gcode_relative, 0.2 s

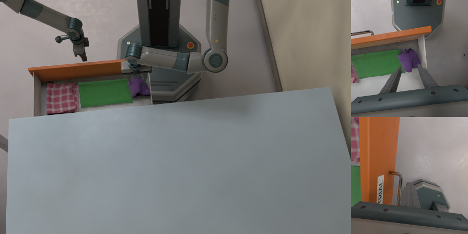R 266 -370 678, 7 1 -100, -99 -14 -7, 0. L 418 -83 759, 0 -1 -100, -15 99 -1, 58. Base. Camera 1205 67 2430, -34 2 -94, -3 100 3

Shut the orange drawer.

T2 G91 G1 X-0.2 Y0.2 Z38.6
